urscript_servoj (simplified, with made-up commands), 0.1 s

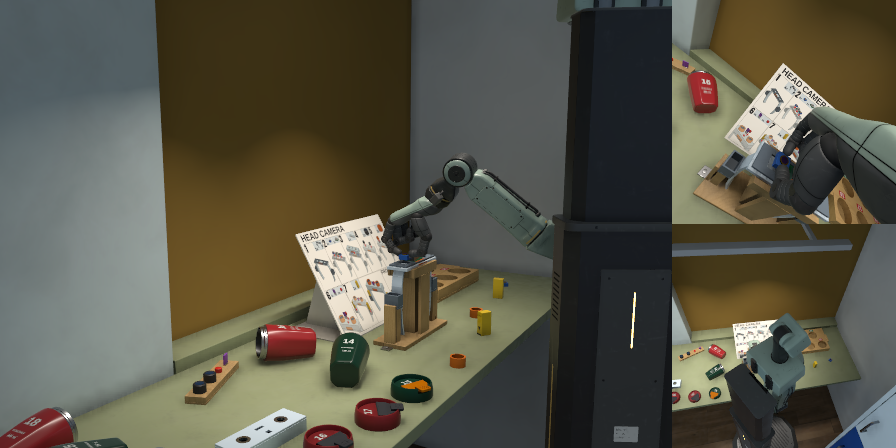R joints -79 -4 133 -14 -91 13, 196 417 991, 6 4 -100, 50 86 6, 9, tips 22 36 129, 24 74 131, 8 54 76, -13 52 68. Torso joints 720. Base. Camera -1406 485 1327, 99 6 -16, 6 -100 -1
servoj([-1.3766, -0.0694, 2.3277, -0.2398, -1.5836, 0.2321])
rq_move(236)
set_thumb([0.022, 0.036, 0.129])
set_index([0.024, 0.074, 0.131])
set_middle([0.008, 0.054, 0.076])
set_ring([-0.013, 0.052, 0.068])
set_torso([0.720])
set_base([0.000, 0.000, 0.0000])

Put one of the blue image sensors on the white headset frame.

servoj([-1.3425, -0.0557, 2.3187, -0.1800, -1.6090, 0.2320])
rq_move(255)
set_thumb([0.023, 0.042, 0.125])
set_index([0.025, 0.066, 0.127])
set_middle([0.008, 0.053, 0.076])
set_base([0.000, 0.000, -0.0002])
